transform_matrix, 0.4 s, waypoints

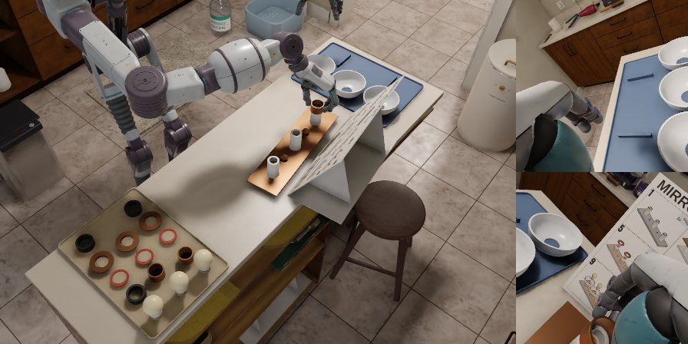R 687 354 108, -1 0 -100, 83 55 -1, 38, tips 21 29 153, 34 86 155, 8 88 154. L 382 612 194, 1 0 -100, -70 -71 0, 119, tips 22 14 152, 34 -130 153, 9 -130 155. Camera 1557 -551 1267, -50 38 -78, 60 80 0
right matrix: -0.553 0.833 -0.010 0.687 0.833 0.553 -0.001 0.354 0.005 -0.009 -1.000 0.108; gripper: 0.038; thumb: 0.021 0.029 0.153; index: 0.034 0.086 0.155; middle: 0.008 0.088 0.154
left matrix: 0.710 -0.704 0.005 0.382 -0.704 -0.710 -0.003 0.612 0.006 -0.001 -1.000 0.194; gripper: 0.119; thumb: 0.022 0.014 0.152; index: 0.034 -0.130 0.153; middle: 0.009 -0.130 0.155

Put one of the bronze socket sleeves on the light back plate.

right matrix: -0.553 0.833 -0.010 0.687 0.833 0.553 0.000 0.354 0.005 -0.008 -1.000 0.062; gripper: 0.023; thumb: 0.021 0.041 0.151; index: 0.033 0.080 0.154; middle: 0.008 0.082 0.153
left index: 0.033 -0.130 0.153
